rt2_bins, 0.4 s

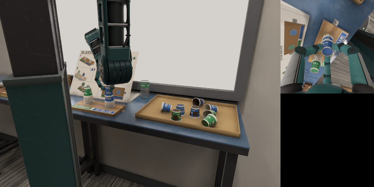R 100 308 116, 1 2 -100, -72 -70 -2, 30, tips 0 -23 152, 21 12 152, -20 11 152. Base. Camera -27 -532 356, 31 90 -31, 94 -33 -1

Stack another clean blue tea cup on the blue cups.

0 127 127 111 128 128 128 227 128 126 129 130 131 130 126 131 129 128 128 128
